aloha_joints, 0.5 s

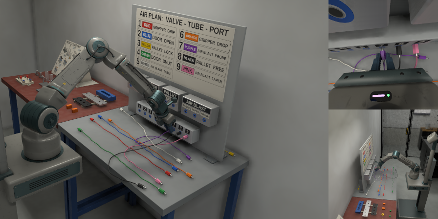R joints -16 50 -46 101 87 36 -80, 670 -152 943, 49 -2 -87, -4 -100 0, 15. Torso joints 573. Base. Camera -425 -1118 1686, 67 62 -40, 70 -71 8
[-0.276, 0.878, -0.796, 1.769, 1.512, 0.624, -1.394, 0.13, 0.573, 0.000, 0.000, 0.000]

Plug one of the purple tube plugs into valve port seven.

[-0.279, 0.910, -0.813, 1.719, 1.496, 0.644, -1.345, 0.00, 0.573, 0.000, 0.000, 0.000]
